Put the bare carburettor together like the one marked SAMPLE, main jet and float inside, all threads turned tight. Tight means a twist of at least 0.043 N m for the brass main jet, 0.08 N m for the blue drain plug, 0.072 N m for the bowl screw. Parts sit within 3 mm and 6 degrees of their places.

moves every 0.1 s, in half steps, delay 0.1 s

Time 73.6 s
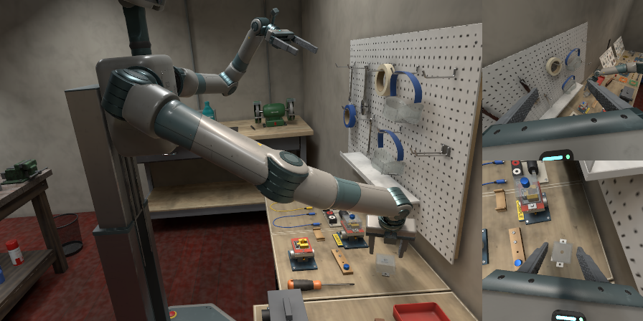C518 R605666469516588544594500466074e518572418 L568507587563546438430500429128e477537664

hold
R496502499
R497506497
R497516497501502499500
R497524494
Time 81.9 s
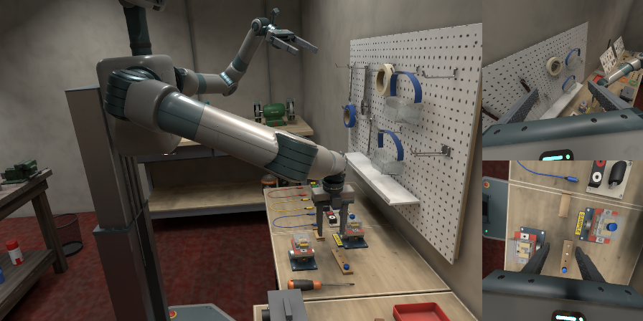C518 R568661491499600507600501504066e524561421 L568508587563546438430500429128e478537664

R514538499
R504518498497500497500
hold
hold
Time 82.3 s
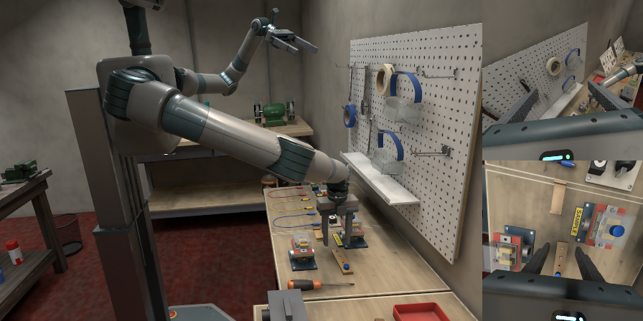C518 R572670492500600500600500504066e524566430 L568507587563546438430500429128e478537664

hold
hold
hold
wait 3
R497500497500500500460
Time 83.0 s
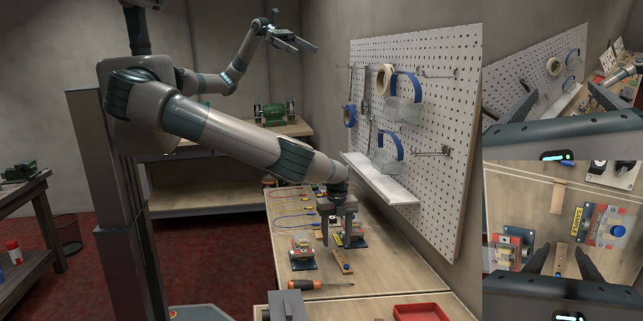C518 R572670492500600500600500504066e524566430 L568507587563546438430500429128e478537664

R497504497500500500460
R497512497500500500460
R499520499500500500489
R499524499
